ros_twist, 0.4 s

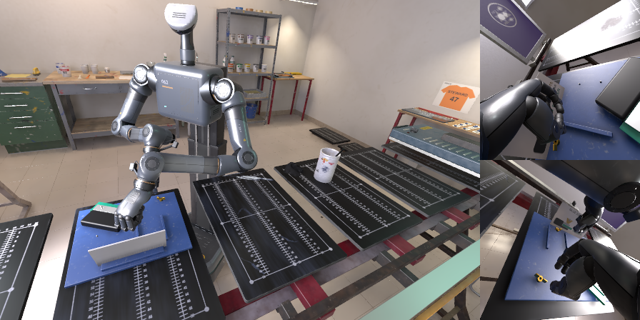R 386 64 67, 0 0 -100, 89 45 0, 24, tips 17 26 124, 25 67 124, 6 67 125, -13 40 67. L 577 148 68, -1 0 -100, -100 1 1, 0, tips 17 -38 108, 24 -51 109, 6 -43 74, -13 -40 67. Base. Camera 919 651 648, -80 -33 -50, -42 90 8

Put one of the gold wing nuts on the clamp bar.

right_twist: {linear: {x: -0.006, y: 0.005, z: -0.007}, angular: {x: 0.00, y: 0.00, z: 0.00}}
right_gripper: {position: 0.025}
right_thumb: {thumb_x: 0.000, thumb_y: 0.000, thumb_z: 0.000}
right_index: {index_x: 0.000, index_y: 0.000, index_z: 0.000}
right_middle: {middle_x: 0.000, middle_y: 0.000, middle_z: 0.000}
right_ring: {ring_x: 0.000, ring_y: 0.000, ring_z: 0.000}
left_twist: {linear: {x: 0.000, y: 0.002, z: 0.000}, angular: {x: 0.00, y: 0.00, z: 0.00}}
left_gripper: {position: 0.000}
left_thumb: {thumb_x: 0.002, thumb_y: -0.001, thumb_z: -0.004}
left_index: {index_x: 0.001, index_y: 0.004, index_z: -0.002}
left_middle: {middle_x: 0.000, middle_y: 0.001, middle_z: -0.006}
left_ring: {ring_x: 0.000, ring_y: 0.000, ring_z: -0.008}
cmd_vel: {linear: {x: 0.000, y: 0.000}, angular: {z: 0.000}}
